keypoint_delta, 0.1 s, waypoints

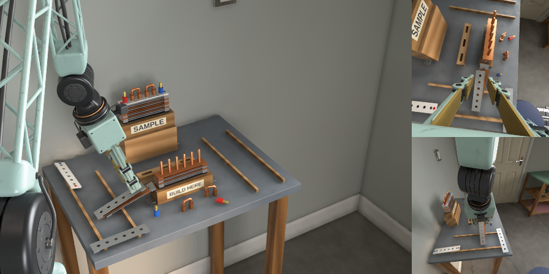R -221 902 1214, 27 95 15, 50 -1 -87, 44. Base. Camera 1795, -1 53 85, 100 1 0

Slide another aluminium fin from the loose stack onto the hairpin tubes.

R502508500496500499497501500 B500500500
